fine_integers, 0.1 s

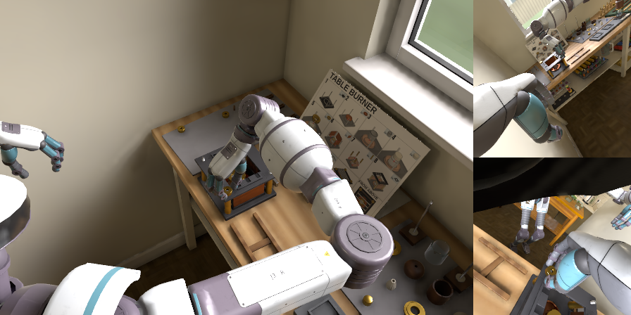R 604 -305 134, 1 1 -100, -69 72 0, 21, tips 22 38 154, 34 80 155, 9 78 155. L 502 178 255, 1 0 -100, -50 86 -1, 58, tips 21 -19 153, 30 -97 154, 6 -97 155. Base. Camera -123 -447 1100, 66 10 -75, 15 -99 0
60355,-30475,13377,-11642,28982,134,2078,2178,3762,15368,3432,7967,15540,916,7793,15483,50151,17807,25490,-8173,30251,-84,5788,2148,-1904,15329,2980,-9742,15440,600,-9722,15465,0,0,0

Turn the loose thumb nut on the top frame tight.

60268,-30513,13384,-9383,29942,37,485,2223,4632,15069,3323,7509,15327,867,7458,15281,50037,17767,25516,-8172,30251,-101,5772,2157,-1899,15328,3035,-9768,15481,600,-9691,15408,-3,-3,0
